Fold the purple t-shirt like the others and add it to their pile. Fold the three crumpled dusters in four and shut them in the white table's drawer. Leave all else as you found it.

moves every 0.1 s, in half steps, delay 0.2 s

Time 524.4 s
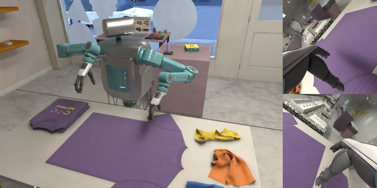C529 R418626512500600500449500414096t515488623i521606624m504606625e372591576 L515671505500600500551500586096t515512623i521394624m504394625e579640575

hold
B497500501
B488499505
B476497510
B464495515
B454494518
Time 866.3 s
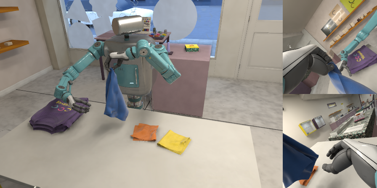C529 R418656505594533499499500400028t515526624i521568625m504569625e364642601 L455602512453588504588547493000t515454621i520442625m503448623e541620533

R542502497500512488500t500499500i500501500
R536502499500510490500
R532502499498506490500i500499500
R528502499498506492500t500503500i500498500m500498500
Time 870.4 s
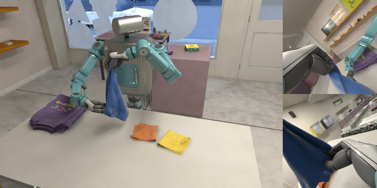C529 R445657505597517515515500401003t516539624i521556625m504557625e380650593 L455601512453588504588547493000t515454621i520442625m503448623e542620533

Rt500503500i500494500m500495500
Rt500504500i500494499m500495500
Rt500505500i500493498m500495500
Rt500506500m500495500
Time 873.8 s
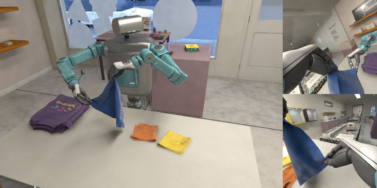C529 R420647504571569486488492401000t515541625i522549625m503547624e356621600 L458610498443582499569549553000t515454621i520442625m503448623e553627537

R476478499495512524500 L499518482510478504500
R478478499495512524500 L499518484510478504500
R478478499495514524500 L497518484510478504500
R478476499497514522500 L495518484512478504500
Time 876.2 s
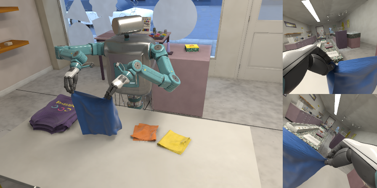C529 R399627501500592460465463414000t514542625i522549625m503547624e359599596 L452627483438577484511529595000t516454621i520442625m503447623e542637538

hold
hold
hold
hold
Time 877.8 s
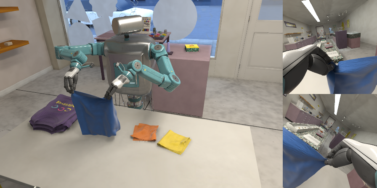C529 R399627501500592460465463414000t514542625i522549625m503547624e359599596 L452627483438577484511529595000t516454621i520442625m503447623e542637538

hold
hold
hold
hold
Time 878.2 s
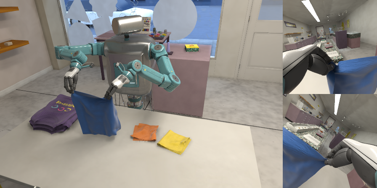C529 R399627501500592460465463414000t514542625i522549625m503547624e359599596 L452627483438577484511529595000t516454621i520442625m503447623e542637538

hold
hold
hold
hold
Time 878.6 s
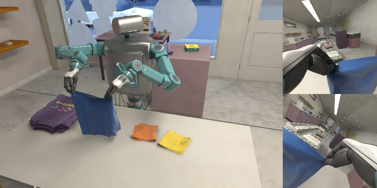C529 R399627501500592460465463414000t514542625i522549625m503547624e359599596 L452627483438577484511529595000t516454621i520442625m503447623e542637538

R496502494 L500504492506502510500
R494504490 L500506486509504518500
R494506486 L501508482511504522500e512514506
R494506486 L501506482511502524500e512514508
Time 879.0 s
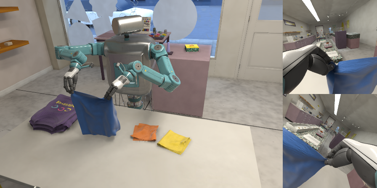C529 R399627500500592460465463414000t514542625i522549625m503547624e359599596 L451628482433573488511526596000t516454621i520442625m503447623e542639539

R492504486 L501506484511502524500
R492504488 L501506484511504524500
R492506488 L501508484511504524500
R494506486 L499508484511504524500
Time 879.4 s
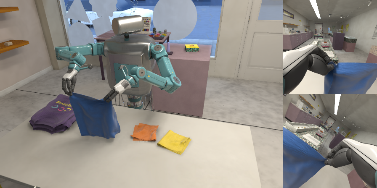C529 R398628497500592460465463414000t514542625i522549625m503547624e360600595 L451628479422563494509520597000t515454621i520442625m503447623e544641540

R494504486 L499508484509504524500
R494504488 L501508484509502524500
R494504488 L501508484511502524500
R494504488 L498506486511504522500
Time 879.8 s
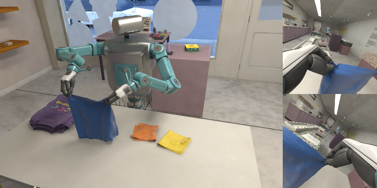C529 R396629494500592461465463414000t514542625i522549625m503547624e361601593 L450630476411546502509513599000t515454621i520442625m503447623e543645542

R494502492 L498504490
L500502496502500504500
hold
L502500500
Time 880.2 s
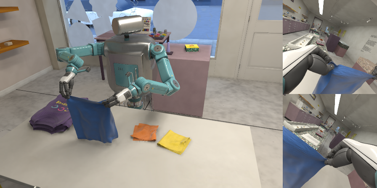C529 R395630492500592460465463414000t514542625i522549625m503547624e362601593 L450630474407537506510509599000t515454621i520441625m503447623e542647543

R500500500
hold
hold
hold
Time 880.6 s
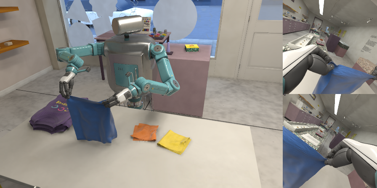C529 R395630492500592460465463414000t514542625i522549625m503547624e362601593 L450630474407537506510509599000t515454621i520441625m503447623e542647543

hold
hold
hold
hold
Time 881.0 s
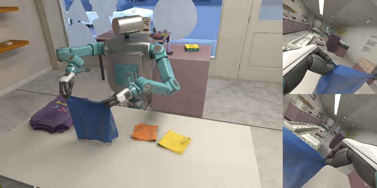C529 R395630492500592460465463414000t514542625i522549625m503547624e362601593 L450630474407537506510509599000t515454621i520441625m503447623e542647543

hold
hold
hold
R498510508 L500510508498500494500
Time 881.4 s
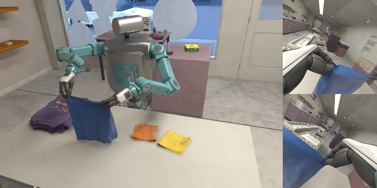C529 R395630492500592460465463414000t514542625i522549625m503547624e362601593 L450630474407537506510509599000t515454621i520441625m503447623e542647543

R498522514 L497520516496500490500
R495526518 L495522518494500488500
R495524520 L495522518496500488500
R493522522 L495522522498502492500
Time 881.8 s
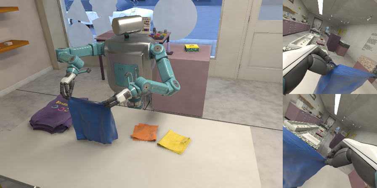C529 R395633494500592460465463414000t514542625i522549625m503547624e361602594 L449633476409541505510511599000t515454621i520441625m503447623e543648543

R491522524502500500500 L493520526
R491520526e483500519 L491518526
R491518528502500498500 L491518526
R491516528 L493518528502502498500
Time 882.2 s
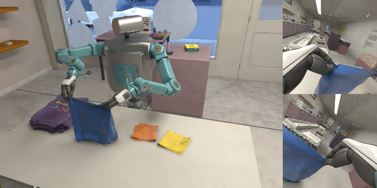C529 R394638499500592461465463414000t514542625i522549625m503547624e357605597 L448638481411545505511511599000t515454621i520442625m503447623e544650545

R493518528502500500500 L495520528
R497520528 L499520528
R501522528504500500500 L501520528500502500500
R501522528 L503520528
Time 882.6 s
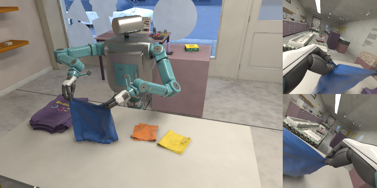C529 R392641505501592462465464413000t514542625i522549625m503547624e354606601 L446642487411546506512510599000t515454621i520441625m503447623e545653548

R503522528 L505522528502504500500
R503522530502500498500 L507522528
R503520530504500498500 L507520528
R505520528 L505520528500502500500
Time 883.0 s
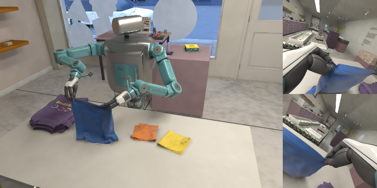C529 R393646511501593463465466413000t514542625i522549625m503547624e352608604 L447647493412546508514510599000t515454621i520442625m503447623e547657551

R503520526502500500500 L505520526
R503514516 L503514516502502498500
R500504506502500500500
hold
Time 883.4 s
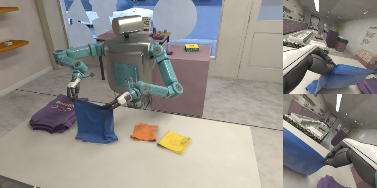C529 R394650517502593464465467412000t514542625i522549625m503547624e350610608 L448651499412546509515510598000t515454621i520441625m503447623e550660555

L502500500500500500500
R500500500
hold
hold
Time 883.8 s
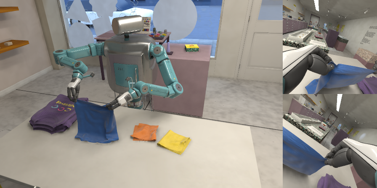C529 R394651517502594465465468412000t514542625i522549625m503547624e349611608 L448651499412546510515509598000t515454621i520441625m503447623e551660556

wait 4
R506512512 L506512512500500498500
R511526524502500500500e496506506 L511526522500502496500
R513532530e496508508 L515532529500502496500
R513530528502500500500e494512510 L515532529500502496500
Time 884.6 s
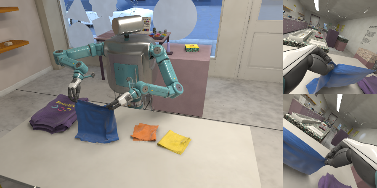C529 R395653519502594465465468412000t514542625i522549625m503547624e349611608 L449653501412547510516509598000t515454621i520441625m503447623e551660556

R513534530504498498500e496516510 L515530529498502494500
R513534528e496516508 L515530529498502494500
R513532528502500500500e498514506 L515530529500502496500
R515532531502500500500 L515532529500502496500
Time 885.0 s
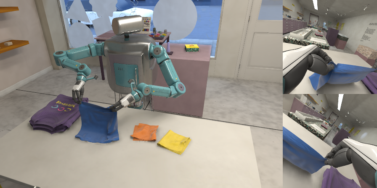C529 R398660526503594467466470411000t514542625i522549625m503547624e348615610 L453661507414551511518509598000t516454621i520441625m503447623e557663562

R515532531504500500500 L517534531500504496500
R515534533504500498500 L519536533502504498500
R517534533504500498500 L519534533
R517536533 L519534533502504498500
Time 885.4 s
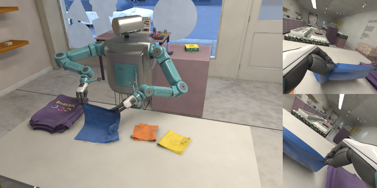C529 R402667532504595469465472410000t514542625i522549625m503547624e348618611 L456668514416552513520508598000t516454621i520441625m503447623e562664568

R519536535504500500500 L519534533e531494519
R519534533504500500500 L519534533502504500500e531494521
R519534533504498498500 L519534533502504500500i500524489m501507497
R517532535504498498500e502514504 L519532533
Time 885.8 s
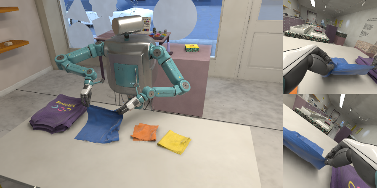C529 R406675540504596471465474410000t514542625i522549625m503547624e349623611 L460675521416553515522507597000t516454621i520441625m503447623e568664573

R517530537504500498500e502512502 L519530535502504498500
R519528537504500498500 L519528537504504498500
R519526537506500500500 L519526537504504498500
R517524537506500500500 L519524537502504500500
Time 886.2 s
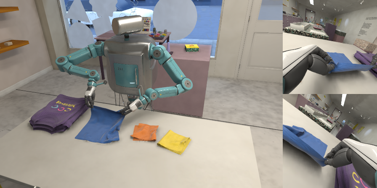C529 R410681547506596474465477409000t514542625i522549625m503547624e350627612 L464682529417553518524505597000t517454621i522442625m504448624e573663579

R517524537504498498500 L519524537502504500500
R517524537504498498500 L519526537504504498500
R517524537504500498500e506516500 L519524537502504498500
R517524535504500498500 L517522533502504500500t502475486
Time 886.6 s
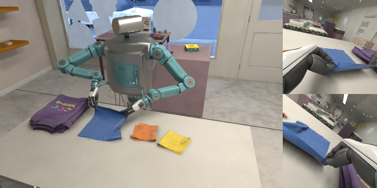C529 R414687555507597477466481408000t514542625i522549625m503547624e351631613 L468687537418553521527503596000t517454621i522442625m504448624e578661584

R509514520504500500500 L511514520502504500500
R504506508
hold
hold
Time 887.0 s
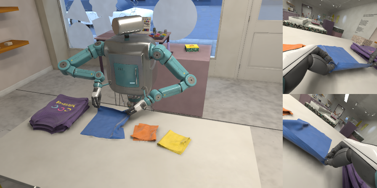C529 R416690560507598479466483408000t514542625i522549625m503547624e351634613 L470690542418553524529502596000t517454621i522442625m504448624e581660587

hold
R500496498 L502498500t502475487
R500492498 L502494500t501483492i498518493m501504498
R500492498 L502492500t499500499i499507497m500497500
R500492498 L502492498t498510502i500501499m500494501
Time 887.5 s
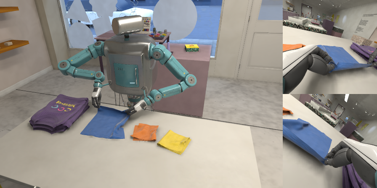C529 R416690560507598479466483408000t514542625i522549625m503547624e352634612 L470690542419553524529502596000t517454621i522442625m504448624e581659587

R500492498 L502492498t499516503i501495500m500489502
R500490498 L504490498t499513503i500497500m500494501
R500486496 L506488498t500512502i500492501m500492501
R502478492 L512484494t500503500i500498500m500498500
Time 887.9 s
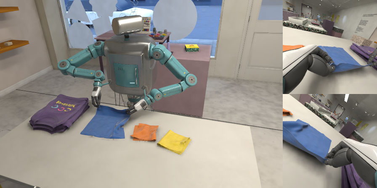C529 R416688560507598479466483408000t514542625i522549625m503547624e352633612 L471688541419553524529502596006t515462623i521442625m504441625e581659586

R503462482496500500500 L524472487t500505500i500494500m500495500
R505448474492500500500e501474482 L537462477t500500499i500499500m500499500
R505436470490502500500e503468478 L543458471t500504500i500495500m500496500
R505430466490502502500e505466476 L543458467m500497500
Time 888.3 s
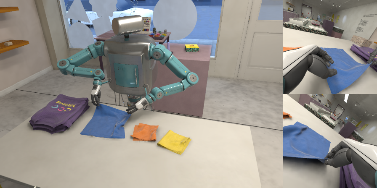C529 R416683557507597478466482408000t514542625i522549625m503547624e351631611 L474684540419553524529502596021t515472625i521436625m504435626e584655585

R503428462492502502500e505464476 L531462467502500502500
R503428460492502500500e505464478 L519470465502502502500
R503428458492502500500e503466480 L513474460502502502500
R503428458492500500500e507462480 L509476458502502504500
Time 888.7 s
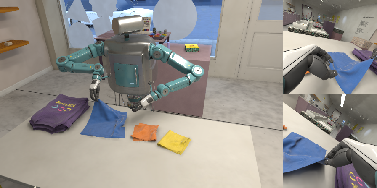C529 R417668550506596471465475410000t514542625i522549625m503547624e352624606 L482676533418553524529502596029t515475624i521431625m504431626e591640579

R505428458492500500500e509462480 L507478460502502504500
R503428458492502500500e511464482 L507478460
R503428458492502500500e511464482 L507476460502500502500
R503430458492502500500e509464484 L507476460504502504500
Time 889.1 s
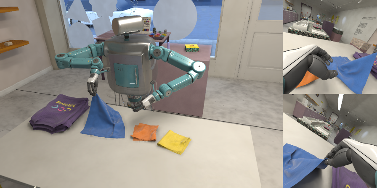C529 R418653541507594466464470411000t514542625i522549625m503547624e354616602 L484670525418550526531501595030t515475625i521431625m504431626e592631571

R503430458490502500500e513466484 L505478460
R505428460490502500500 L501480462502502504500
R505430464492500500500 L495486462502500504500
R505432466494500500500 L491490462502500504500
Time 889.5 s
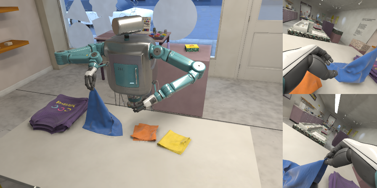C529 R419637532506592460463465414000t514542625i522549625m503547624e356608598 L485665516417548528532500595030t515475625i521431625m504431626e590631569

R503434468494502500500 L485494461500500504500
R503434470492502500500e516466489 L483496461500500504500
R503436470492502500500e512464492 L483496461502498504500
R505434470494502500500 L483494461
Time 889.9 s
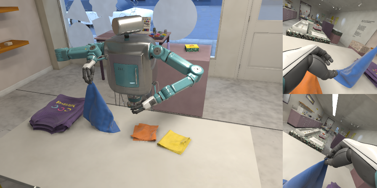C529 R420621523506589456462461416000t514542625i522549625m503547624e360600594 L483663507416545529533500594030t515475625i521431625m504431626e584638564

R505434470494502500500 L483496461500500502500
R505434470494500500500 L483496461500500504500
R503434470492500500500 L483496463502500504500e469512477
R505440472 L483496465e471506477
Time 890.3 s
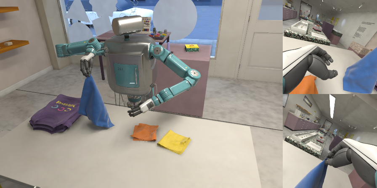C529 R421609517505588452461458418000t514542625i522549625m503547624e363594592 L480662500415543529532500595030t515475625i521431625m504431626e579641561

R503462482496502500500 L489498478500498502500e482504487
hold
R500498500
hold
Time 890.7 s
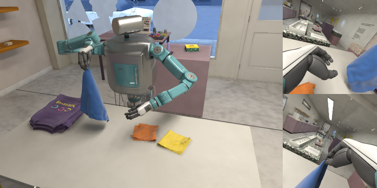C529 R422597512505586449461455420000t514542625i522549625m503547624e367589591 L476661493414541530532500595030t515475625i521431625m504431626e573644557

hold
hold
hold
hold
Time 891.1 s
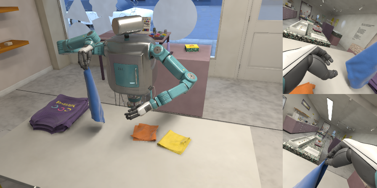C529 R422596512505586449461454420000t514542625i522549625m503547624e367589590 L476661493413541529532500595030t515475625i521431625m504431626e573644557

hold
hold
hold
hold
